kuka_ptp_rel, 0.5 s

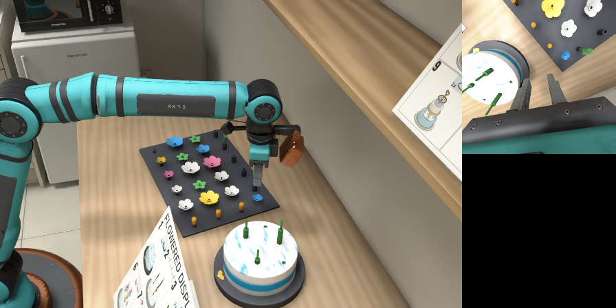R joints 0 16 78 0 86 8, 823 -8 179, 0 -1 -100, 15 99 -1, 32. Camera 670 -948 982, 7 79 -61, 100 -8 1

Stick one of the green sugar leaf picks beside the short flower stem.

PTP_REL {A1 -3.00, A2 0.61, A3 0.64, A4 0.18, A5 -1.22, A6 23.23}
